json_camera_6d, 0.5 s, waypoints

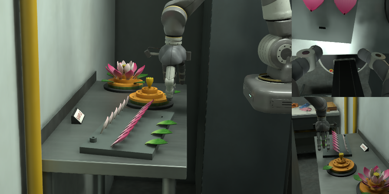R 92 -20 1783, -4 97 26, 16 -25 95, 61, tips 0 -43 176, 30 125 157, 0 41 178, -30 124 158. Base. Camera 527, 2 -97 -25
{"arm": {"position": [0.092, -0.020, 1.783], "rotation": [-0.987, -0.075, 0.144, 0.158, -0.251, 0.955], "gripper": 0.061, "thumb": [0.000, -0.043, 0.176], "index": [0.030, 0.125, 0.157], "middle": [0.000, 0.041, 0.178], "ring": [-0.030, 0.124, 0.158]}, "base": [0.000, 0.000, 0.000]}

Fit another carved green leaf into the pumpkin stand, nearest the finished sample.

{"arm": {"position": [0.077, 0.036, 1.650], "rotation": [-0.980, -0.088, 0.181, 0.197, -0.243, 0.950], "gripper": 0.062, "thumb": [0.000, -0.044, 0.176], "index": [0.030, 0.125, 0.157], "middle": [0.000, 0.042, 0.178], "ring": [-0.030, 0.124, 0.156]}, "base": [0.000, 0.000, 0.000]}
